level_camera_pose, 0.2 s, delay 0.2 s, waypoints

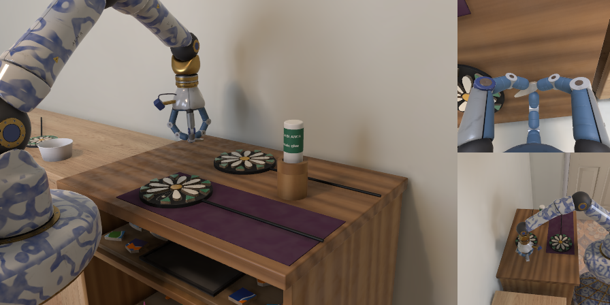R -114 349 1187, 0 100 1, -17 -1 99, 17, tips 0 -17 132, 12 7 132, -15 9 132. Base. Camera 391, -1 31 95, 100 3 0
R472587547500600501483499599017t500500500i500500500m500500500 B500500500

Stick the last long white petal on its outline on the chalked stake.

R468587520500600500443500582003t500505497i497498498m505496497 B499501500
